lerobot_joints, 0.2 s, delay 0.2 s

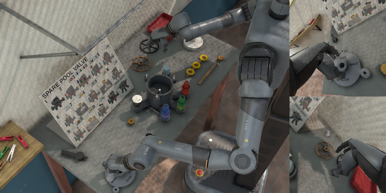R joints 11 36 -41 109 7 -65 50, 534 -145 94, 0 2 -100, 100 6 0, 41, tips 17 7 124, 27 85 125, 6 44 75, -13 40 66. L joints -18 45 4 98 44 -44 4, 452 513 49, 0 -1 -100, -100 -9 0, 62, tips 17 -8 123, 27 -86 125, 6 -86 125, -13 -40 67. Torso joints 769. Camera 127 1063 1407, 22 -55 -80, -93 -37 0
{"right_j1.pos": 10.6, "right_j2.pos": 36.1, "right_j3.pos": -41.1, "right_j4.pos": 109.5, "right_j5.pos": 7.1, "right_j6.pos": -64.6, "right_j7.pos": 49.9, "right_grip.pos": 43, "right_thumb_x.pos": 16.9, "right_thumb_y.pos": 6.9, "right_thumb_z.pos": 123.6, "right_index_x.pos": 27.0, "right_index_y.pos": 85.0, "right_index_z.pos": 125.0, "right_middle_x.pos": 5.6, "right_middle_y.pos": 44.1, "right_middle_z.pos": 75.3, "right_ring_x.pos": -13.1, "right_ring_y.pos": 40.2, "right_ring_z.pos": 66.4, "left_j1.pos": -17.7, "left_j2.pos": 45.1, "left_j3.pos": 3.6, "left_j4.pos": 98.1, "left_j5.pos": 43.7, "left_j6.pos": -44.1, "left_j7.pos": 4.0, "left_grip.pos": 64, "left_thumb_x.pos": 17.0, "left_thumb_y.pos": -7.8, "left_thumb_z.pos": 123.5, "left_index_x.pos": 27.1, "left_index_y.pos": -85.8, "left_index_z.pos": 124.9, "left_middle_x.pos": 5.6, "left_middle_y.pos": -86.0, "left_middle_z.pos": 124.6, "left_ring_x.pos": -13.1, "left_ring_y.pos": -40.4, "left_ring_z.pos": 66.7, "t1.pos": 768.8}

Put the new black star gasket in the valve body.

{"right_j1.pos": 16.4, "right_j2.pos": 41.1, "right_j3.pos": -40.1, "right_j4.pos": 95.4, "right_j5.pos": 22.2, "right_j6.pos": -49.3, "right_j7.pos": 34.7, "right_grip.pos": 34, "right_thumb_x.pos": 16.9, "right_thumb_y.pos": 11.8, "right_thumb_z.pos": 123.6, "right_index_x.pos": 26.7, "right_index_y.pos": 78.2, "right_index_z.pos": 125.0, "right_middle_x.pos": 5.6, "right_middle_y.pos": 44.1, "right_middle_z.pos": 74.3, "right_ring_x.pos": -13.1, "right_ring_y.pos": 40.2, "right_ring_z.pos": 67.4, "left_j1.pos": -17.7, "left_j2.pos": 45.1, "left_j3.pos": 3.6, "left_j4.pos": 98.0, "left_j5.pos": 43.7, "left_j6.pos": -44.1, "left_j7.pos": 4.0, "left_grip.pos": 64, "left_thumb_x.pos": 17.1, "left_thumb_y.pos": -7.5, "left_thumb_z.pos": 124.1, "left_index_x.pos": 27.0, "left_index_y.pos": -86.0, "left_index_z.pos": 124.9, "left_middle_x.pos": 5.6, "left_middle_y.pos": -85.6, "left_middle_z.pos": 124.6, "left_ring_x.pos": -13.1, "left_ring_y.pos": -40.4, "left_ring_z.pos": 66.8, "t1.pos": 768.9}
